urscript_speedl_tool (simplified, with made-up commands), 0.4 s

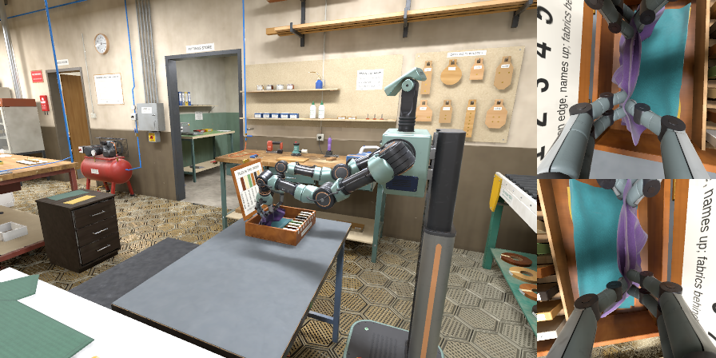R 30 554 1571, -18 98 -7, -89 -13 43, 0, tips 0 -4 147, 12 8 148, -12 7 147. L -25 554 1469, -3 91 41, 88 22 -42, 0, tips 0 6 143, 12 -7 145, -12 -6 145. Base. Camera 1458, 0 24 97, 100 0 0

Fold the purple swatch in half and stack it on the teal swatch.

right: speedl(in_tool([-0.005, -0.043, 0.031, 0.11, -0.01, 0.02]), a=5)
right: rq_move(255)
right: set_thumb([0.000, 0.000, 0.000])
right: set_index([0.000, 0.000, 0.000])
right: set_middle([0.000, 0.000, 0.000])
left: speedl(in_tool([-0.010, 0.045, 0.027, -0.09, 0.01, -0.03]), a=5)
left: rq_move(255)
left: set_thumb([0.000, 0.000, 0.000])
left: set_index([0.000, 0.000, 0.000])
left: set_middle([0.000, 0.000, 0.000])
set_base([0.000, 0.000, 0.000])
